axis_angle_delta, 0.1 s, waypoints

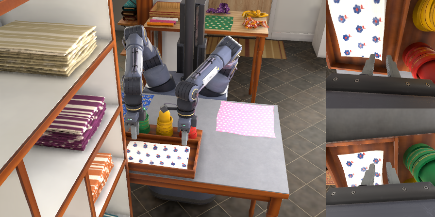R 626 -129 64, 6 0 -100, -100 0 -6, 26. L 626 81 63, 6 0 -100, -100 0 -6, 26. Base. Camera 1716 233 940, -82 -18 -55, -20 98 -2

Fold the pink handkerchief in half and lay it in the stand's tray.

right position: -0.5 0.0 4.9; rotation: 0.08 1.00 0.04 0.6
left position: -0.5 0.0 5.0; rotation: 0.20 -0.98 0.00 1.8
base: 0.0 0.0 0.0
